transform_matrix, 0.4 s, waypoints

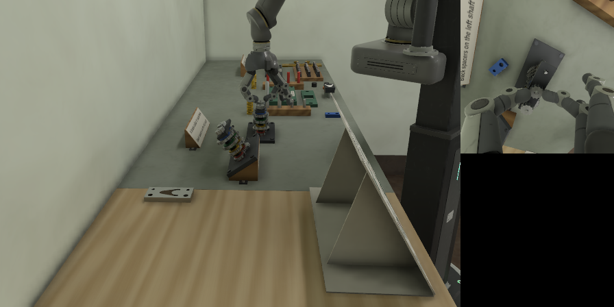R 431 267 123, 0 0 -100, -43 -90 0, 19, tips 0 -23 159, 30 95 177, 0 19 161, -30 94 176. Base. Camera -601 1374 552, 68 -63 -38, -69 -73 -3
matrix: 0.901 -0.434 -0.002 0.431 -0.434 -0.901 0.004 0.267 -0.004 -0.003 -1.000 0.123; gripper: 0.019; thumb: 0.000 -0.023 0.159; index: 0.030 0.095 0.177; middle: 0.000 0.019 0.161; ring: -0.030 0.094 0.176
base: 0.000 0.000 0.000

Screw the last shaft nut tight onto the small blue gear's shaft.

matrix: 0.602 -0.798 -0.006 0.429 -0.798 -0.602 0.004 0.267 -0.006 0.002 -1.000 0.122; gripper: 0.003; thumb: 0.000 -0.006 0.148; middle: 0.000 -0.008 0.144
